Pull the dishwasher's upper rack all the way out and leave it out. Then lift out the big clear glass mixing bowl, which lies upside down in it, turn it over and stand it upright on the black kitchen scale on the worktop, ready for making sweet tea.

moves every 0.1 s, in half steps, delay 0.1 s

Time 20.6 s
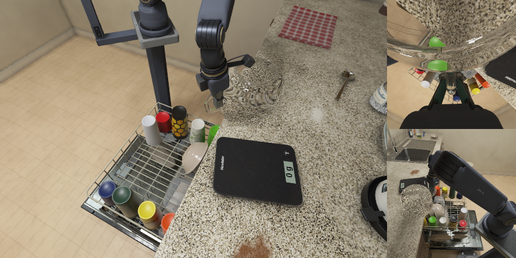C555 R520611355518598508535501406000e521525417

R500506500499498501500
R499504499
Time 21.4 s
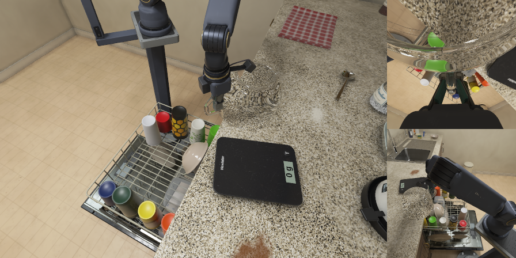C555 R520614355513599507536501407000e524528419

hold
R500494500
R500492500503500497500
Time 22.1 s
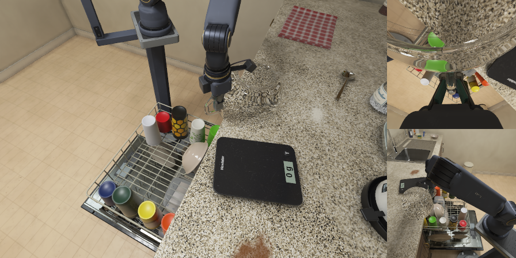C555 R520614355513599507536502407000e524528419

R500504500499500499540
R501510499499502499540
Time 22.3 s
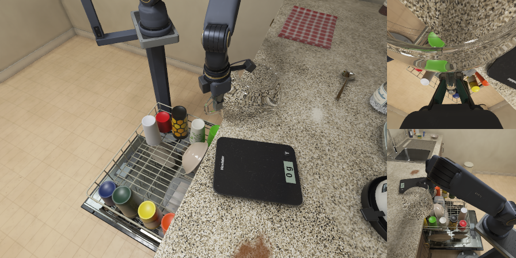C555 R520614355513599506536501407000e524528419

R501510501500502497540
R501508501500500497540
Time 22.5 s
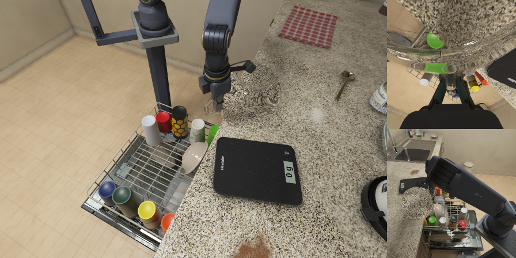C555 R520614354513599505535500406000e524528419

R500506503501500499540
R500506503503500500540
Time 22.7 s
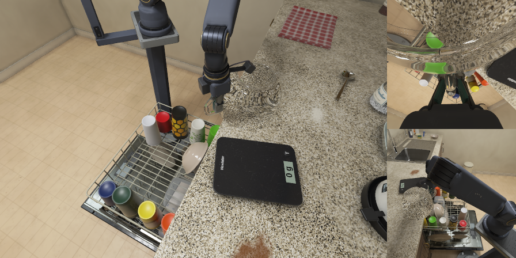C555 R520615354514599505535500406006e524528419

R500504503500500500540
R499502501500500500500
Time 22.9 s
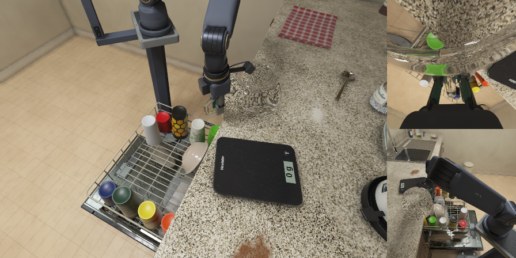C555 R520615354514599506535500406024e524528419

R500500500
hold
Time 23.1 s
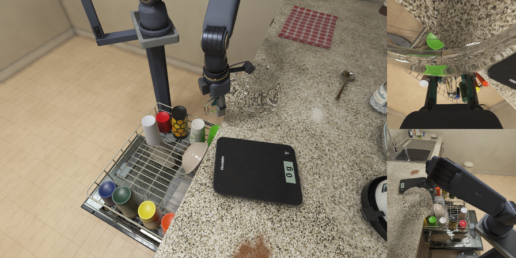C555 R520615355514599505535500406040e524528419

hold
hold
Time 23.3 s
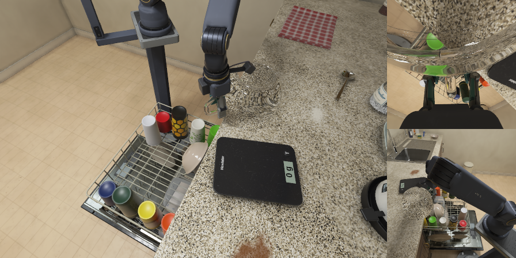C555 R520615355514599506535500406050e524528419

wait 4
R497500500
hold
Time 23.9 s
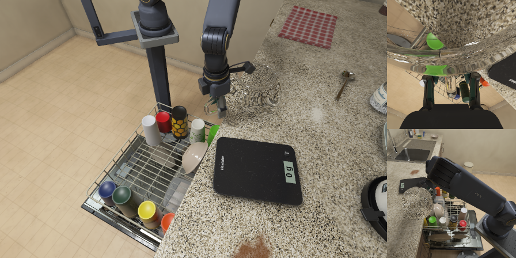C555 R520615355514599506535500406050e524528419

R490496496497496497540
R473492488494492489540
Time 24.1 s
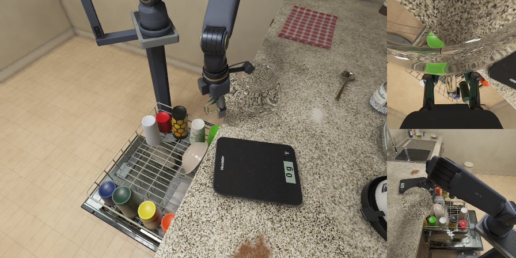C555 R520615354514599505535500407050e524528418

R455486480489484479540
R441482475483476468540e442462460
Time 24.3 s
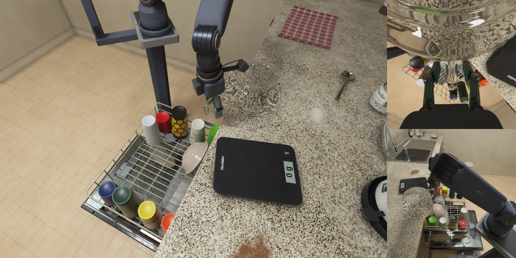C555 R516614353519598503539495408050e521526417

R445484477479472461540
R467492486476470458538
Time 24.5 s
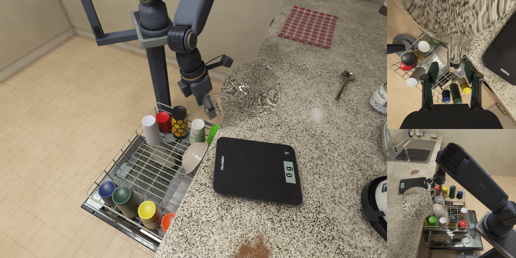C555 R509612350532595499546483413062e515522413

R490498493476468456500
R500500497476466456500
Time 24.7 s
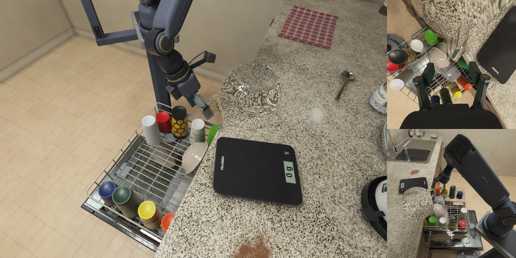C555 R507612349547588495552467421079e508519408

R501500499474466457500e454514446
R501500501476466456500e457528444
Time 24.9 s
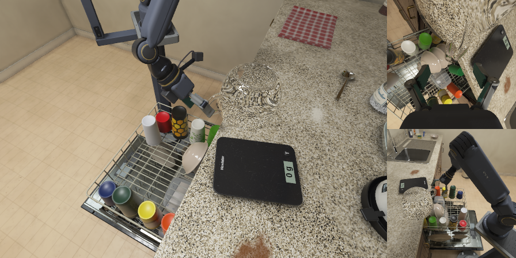C555 R507612349562578494555451432095e501518402

R501500501476466456500e455536439
R501500499476466456500
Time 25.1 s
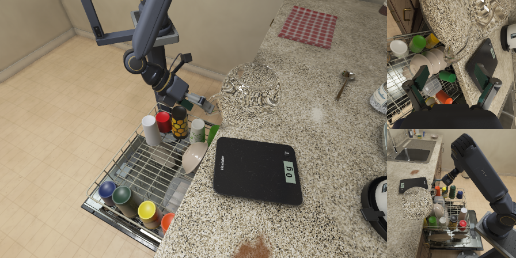C555 R507612349575566497553437444096e497521396

R501502501476468456500
R500500503476468456500
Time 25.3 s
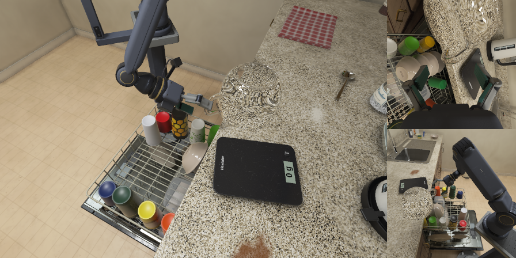C555 R507612349585552501547423457096e492526389

R500500503476466456500e439552448
R500502503477466457500e420550453
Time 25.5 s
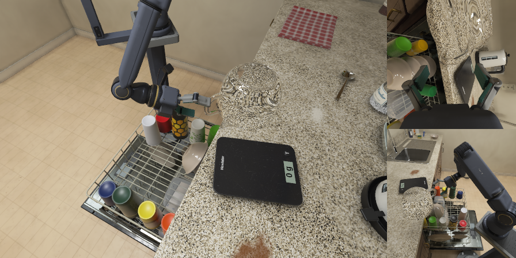C555 R507612349592537508538413470096e486532383

R499502501477468457500e412550459
R499500501477470457500e414554466
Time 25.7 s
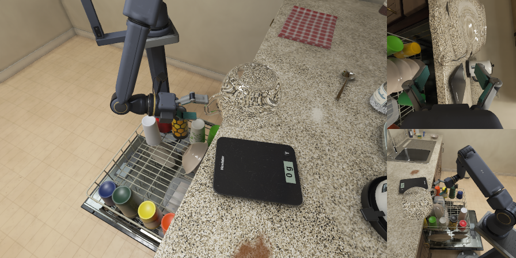C555 R507612349596523518526405482096e478537378

R499500501480474463500e428554474
R499500501483478471500e450546483
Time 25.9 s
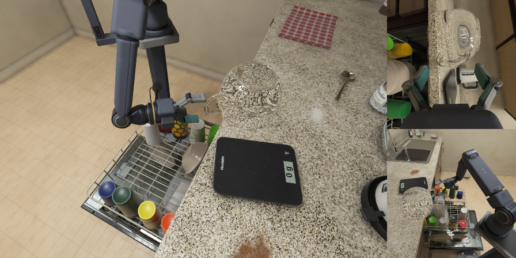C555 R507612349596509527511401492096e468543374

R499500501489486482500e468532490
R499500501496494493500
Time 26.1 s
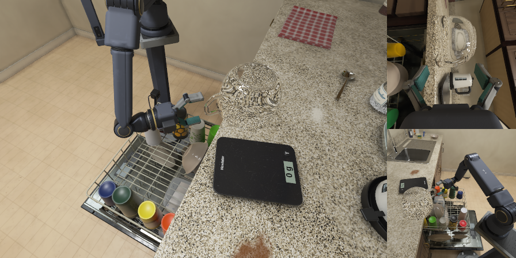C555 R507612350594501534502400499096e462549372

hold
R500500500500500500500
